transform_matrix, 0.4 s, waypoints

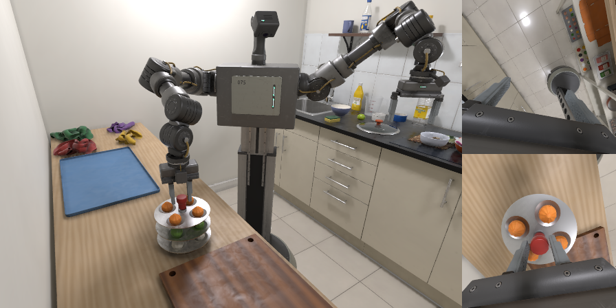R 635 -182 166, 0 0 -100, -49 87 0, 41. L 387 528 390, 0 0 -100, 0 -100 0, 110. Base. Camera 1352 101 643, -91 -16 -39, -17 99 0
right matrix: -0.873 -0.488 -0.003 0.635 -0.488 0.873 -0.002 -0.182 0.003 0.000 -1.000 0.166; gripper: 0.041
left matrix: 1.000 0.000 0.000 0.387 0.000 -1.000 0.000 0.528 0.000 0.000 -1.000 0.390; gripper: 0.110
base: 0.000 0.000 0.000

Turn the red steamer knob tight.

right matrix: -0.142 -0.990 -0.001 0.635 -0.990 0.142 -0.002 -0.183 0.002 0.001 -1.000 0.166
left matrix: 1.000 0.000 0.000 0.388 0.000 -1.000 0.000 0.527 0.000 0.000 -1.000 0.389
